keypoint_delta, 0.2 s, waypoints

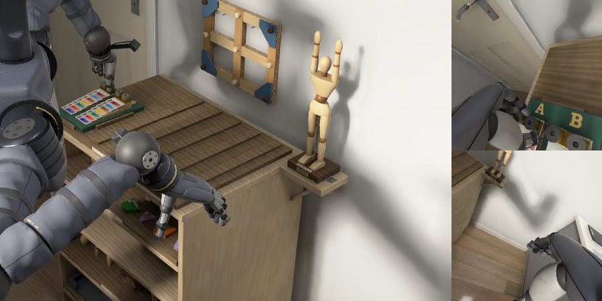R -40 852 1114, 0 100 0, 84 0 55, 96, tips 15 -12 123, 21 106 124, 4 106 125, -13 107 122, -28 104 102. L -308 1031 2018, 0 100 0, 1 0 -100, 14, tips 15 -26 125, 15 -68 125, 7 -43 74, -10 -41 66, -21 -39 60. Base. Camera 1109, 2 53 85, 100 -4 0

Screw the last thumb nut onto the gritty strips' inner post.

R500500500 L500500500500500509500500492t500495500i500506500m500500500r500500500l500500500 B500500500
